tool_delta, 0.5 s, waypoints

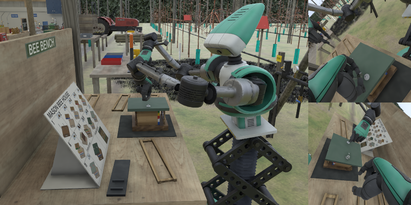R -44 322 1529, 0 100 0, -35 0 -94, 21, tips 15 22 125, 15 72 126, 6 43 74, -10 40 66, -21 39 59. L -35 399 1279, -1 100 1, -27 1 -96, 3, tips 18 -34 106, 18 -58 108, 6 -45 62, -10 -43 55, -22 -42 51. Base. Camera 547, 0 30 95, 100 0 0

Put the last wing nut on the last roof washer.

R500500500500500500501t500500500i500500500m500500500r500500500l499500500 L505495516508488499497t500497498i501505497m500500500r500501500l500500500 B500500500
